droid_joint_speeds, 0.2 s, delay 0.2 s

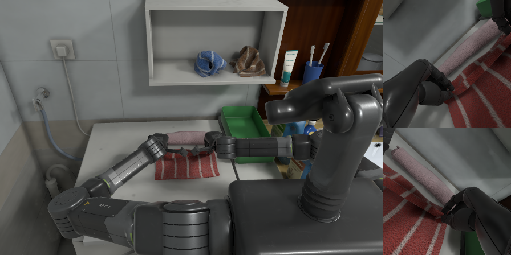R joints 80 2 -98 78 21 -69 85, 589 102 38, 34 0 -94, 93 15 34, 0, tips 16 46 124, 21 63 126, 5 46 125, -13 47 122, -28 49 109. L joints 50 57 -58 103 27 -46 48, 579 288 38, 34 0 -94, -93 12 -33, 0, tips 12 -41 125, 21 -52 126, 3 -54 127, -12 -47 122, -28 -49 109. Torso joints 292. Base. Camera -301 249 786, 81 -7 -58, -6 -100 3

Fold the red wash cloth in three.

[0.00, -0.01, -0.02, -0.02, 0.00, 0.02, 0.02, 1.00, 0.000, 0.000, 0.000, 0.000, 0.000, 0.000, 0.000, 0.000, 0.000, 0.000, 0.000, 0.000, 0.000, 0.000, 0.000, -0.02, -0.01, 0.00, 0.01, -0.03, 0.00, 0.02, 1.00, 0.000, 0.000, 0.000, 0.000, 0.000, 0.000, 0.000, 0.000, 0.000, 0.000, 0.000, 0.000, 0.000, 0.000, 0.000, 0.000, 0.000, 0.000, 0.00]
